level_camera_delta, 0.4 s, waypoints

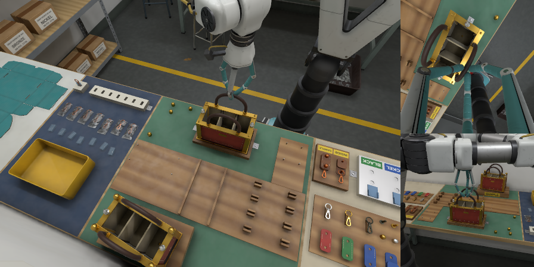R 87 541 476, -1 100 3, 35 -2 94, 10, tips 0 -14 199, 9 5 197, -8 5 198. Base. Camera 740, -3 86 52, 100 4 0

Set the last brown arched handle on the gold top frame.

R500501500500500500506t500497500i503502501m497502501 B500500500
